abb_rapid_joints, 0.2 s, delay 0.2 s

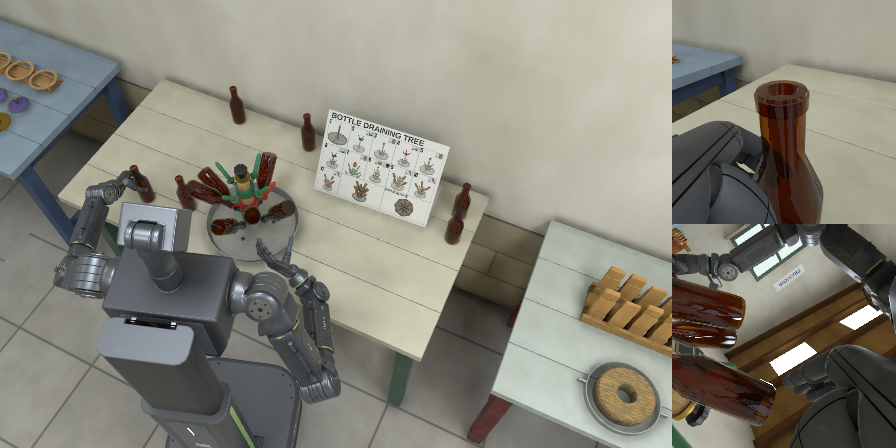R joints -29 27 -4 114 -24 56 -38, 362 -153 216, 87 25 42, -38 89 27, 81, tips 12 -10 103, 18 87 105, 3 90 106, -10 90 103, -24 88 86. L joints 17 38 -7 76 52 -40 37, 609 376 81, 34 -54 -77, -85 -53 0, 43, tips 14 -12 105, 18 -67 105, 3 -69 105, -11 -65 102, -23 -63 92. Torso joints 708. Base. Camera -518 -479 1727, 54 9 -84, 14 -99 -1
T_ROB_R: MoveAbsJ [-28.9,26.8,-4.0,114.5,-24.1,56.2,-38.1], vmax, fine, tool0;
T_ROB_R: g_MoveTo 80.6;
T_ROB_R: Set_thumb [12.2,-10.5,103.2];
T_ROB_R: Set_index [17.7,86.5,105.1];
T_ROB_R: Set_middle [3.2,90.0,105.6];
T_ROB_R: Set_ring [-10.1,90.3,102.6];
T_ROB_R: Set_little [-24.0,87.7,85.9];
T_ROB_L: MoveAbsJ [17.3,37.7,-7.5,75.6,51.9,-40.5,36.5], vmax, fine, tool0;
T_ROB_L: g_MoveTo 43.0;
T_ROB_L: Set_thumb [13.8,-11.9,104.5];
T_ROB_L: Set_index [17.6,-66.5,105.2];
T_ROB_L: Set_middle [3.0,-68.7,105.4];
T_ROB_L: Set_ring [-11.0,-65.1,102.1];
T_ROB_L: Set_little [-22.7,-62.6,92.0];
Set_torso [707.9];
Set_base [0.0,0.0,0.0];

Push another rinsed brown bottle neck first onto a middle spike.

T_ROB_R: MoveAbsJ [-23.3,27.5,-1.3,118.0,-15.6,48.6,-27.3], vmax, fine, tool0;
T_ROB_R: Set_thumb [12.3,-10.5,103.5];
T_ROB_R: Set_index [17.7,88.5,104.8];
T_ROB_R: Set_middle [3.3,90.1,105.6];
T_ROB_R: Set_little [-24.0,87.3,86.3];
T_ROB_L: MoveAbsJ [15.1,42.2,-5.2,88.0,48.9,-43.2,38.9], vmax, fine, tool0;
T_ROB_L: g_MoveTo 28.5;
T_ROB_L: Set_thumb [15.1,-47.5,93.3];
T_ROB_L: Set_index [17.2,-46.5,100.5];
T_ROB_L: Set_middle [3.4,-54.5,102.1];
T_ROB_L: Set_ring [-10.5,-60.2,101.4];
T_ROB_L: Set_little [-22.7,-62.3,92.0];
Set_base [-0.2,0.0,0.0];
